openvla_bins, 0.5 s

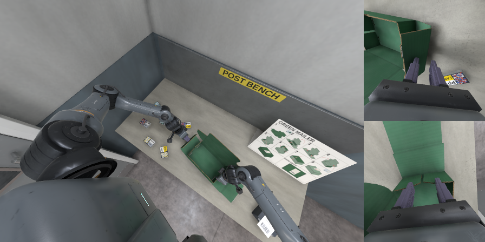R 253 348 779, 0 40 92, -73 63 -27, 53. L 31 122 862, 42 51 75, -57 -49 66, 29. Base. Camera 942, 0 -40 -92

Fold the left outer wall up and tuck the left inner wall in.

128 128 128 128 128 128 148 144 137 115 147 145 120 147 128 128 128
